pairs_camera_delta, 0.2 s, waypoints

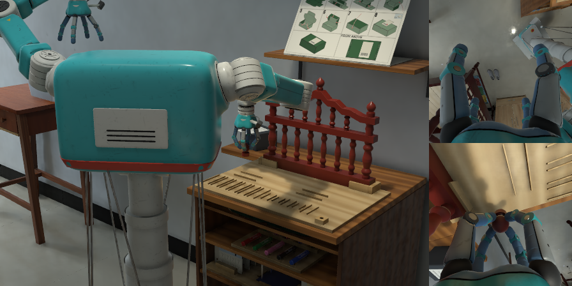R 116 13 2132, 1 95 30, -96 -8 27, 25, tips 0 -19 122, 19 0 122, 0 20 123, -20 0 122. L -462 -362 1986, 1 96 29, 99 2 -11, 126, tips 0 73 123, 73 0 123, 0 -73 123, -73 0 123. Base. Camera 746, -1 -95 -30

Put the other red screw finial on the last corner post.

R: position x=+1 y=-10 z=-2 rotation rx=+0.2 ry=-1.7 rz=-0.4 grip=-15 thumb thumb_x=+0 thumb_y=+9 thumb_z=-4 index index_x=-12 index_y=+0 index_z=-6 middle middle_x=+0 middle_y=-14 middle_z=-6 ring ring_x=+13 ring_y=+0 ring_z=-6 | L: position x=+0 y=+0 z=+0 | base forward=+0 left=+0 turn_left=+0.0
